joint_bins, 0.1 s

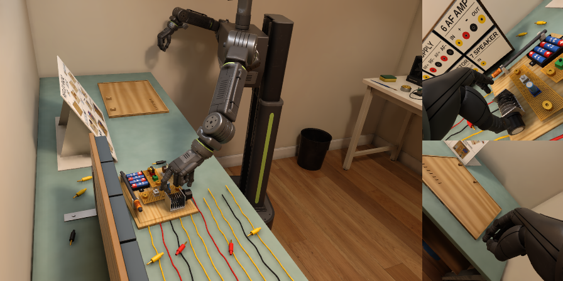R joints 121 104 -105 130 93 -69 3, 379 -359 181, 0 0 -100, 91 42 0, 0, tips 12 39 100, 21 42 103, 4 42 104, -8 35 51, -18 34 46. L joints -31 122 -51 66 -127 -34 -91, 355 738 87, 6 2 -100, -93 -37 -7, 63, tips 13 -5 105, 20 -87 105, 5 -73 105, -8 -34 55, -18 -33 50. Torso joints 646. Base. Camera 412 1534 679, -15 -86 -48, -99 13 8

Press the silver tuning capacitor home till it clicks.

128 128 128 128 128 128 128 0 128 128 128 128 128 128 128 128 128 128 128 128 128 128 128 122 130 130 125 126 126 133 181 128 127 128 128 128 128 128 129 128 128 128 128 128 128 128 128 128 128 128
